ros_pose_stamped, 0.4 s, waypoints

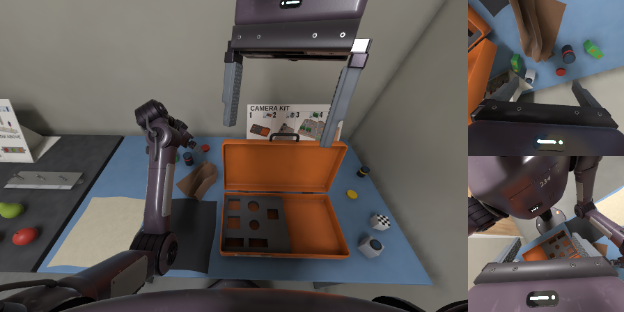R 294 -47 534, -48 12 -87, 46 88 -13, 106. L 598 174 195, 35 -25 -91, 58 81 0, 110. Base. Head 0 49. Camera 134 0 661, 66 0 -75, 0 -100 0
right_pose: {position: {x: 0.2936, y: -0.0471, z: 0.5344}, orientation: {x: -0.247, y: -0.935, z: 0.003, w: 0.254}}
right_gripper: {position: 0.1060}
left_pose: {position: {x: 0.5981, y: 0.1741, z: 0.1950}, orientation: {x: 0.298, y: 0.929, z: -0.066, w: 0.207}}
left_gripper: {position: 0.1100}
base: {forward: 0.0000, left: 0.0000, turn_left: 0.000}
head: {pan: -0.001, tilt: 0.850}

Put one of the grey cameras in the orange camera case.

right_pose: {position: {x: 0.2909, y: -0.0782, z: 0.5087}, orientation: {x: -0.387, y: -0.825, z: 0.036, w: 0.410}}
right_gripper: {position: 0.1030}
left_pose: {position: {x: 0.5980, y: 0.1739, z: 0.1950}, orientation: {x: 0.298, y: 0.929, z: -0.066, w: 0.207}}
base: {forward: 0.0000, left: -0.0001, turn_left: 0.000}
head: {pan: 0.000, tilt: 0.852}
